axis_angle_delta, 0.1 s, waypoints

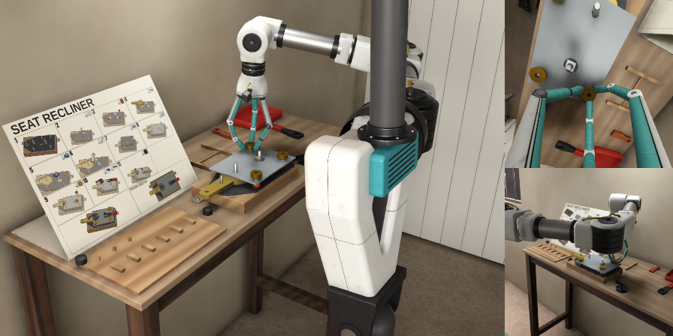R 535 -384 69, 5 -3 -100, 100 -8 5, 24, tips 0 -19 199, 17 9 199, -14 10 198. Base. Camera -307 791 708, 52 -73 -44, -81 -58 1

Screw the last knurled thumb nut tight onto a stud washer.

position: -0.1 0.1 0.0; rotation: 0.00 0.00 -1.00 60.4; gripper: 0.9; thumb: 0.0 1.2 -0.4; index: -1.6 -0.9 -0.6; middle: 1.1 -0.9 -0.5
base: 0.0 0.0 0.0
